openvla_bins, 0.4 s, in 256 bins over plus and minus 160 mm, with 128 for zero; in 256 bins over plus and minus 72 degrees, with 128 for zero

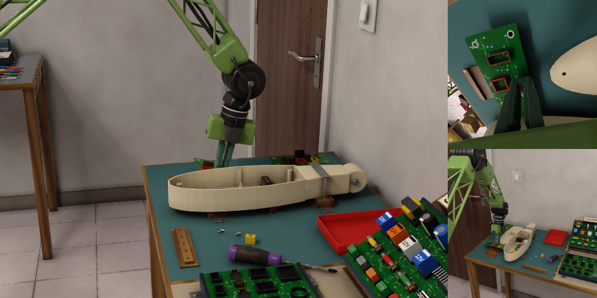R -10 56 1497, -23 92 31, 96 16 24, 7. Base. Camera 1414, 0 -93 -36

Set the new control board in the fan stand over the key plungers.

128 77 107 128 126 128 0 128 128 128
